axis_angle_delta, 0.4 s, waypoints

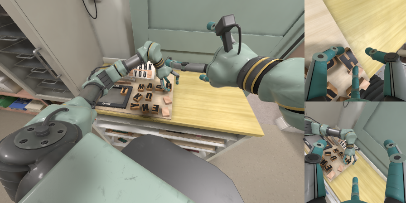R 414 80 379, 60 74 -29, 78 -63 0, 142, tips 0 -82 147, 71 41 147, -71 41 147. L 599 195 82, 20 -46 -86, 35 -79 51, 60, tips 0 36 147, 34 -19 147, -34 -19 147. Base. Camera 93 39 545, 55 32 -77, 50 -87 0

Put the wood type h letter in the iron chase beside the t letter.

right position: 0.0 0.0 0.0
left position: -1.2 2.9 2.3; rotation: 0.00 0.00 1.00 20.3; gripper: 5.8; thumb: 0.0 0.0 0.0; index: -0.3 -0.3 -0.1; middle: 0.3 -0.2 -0.1
base: 0.0 0.0 0.0
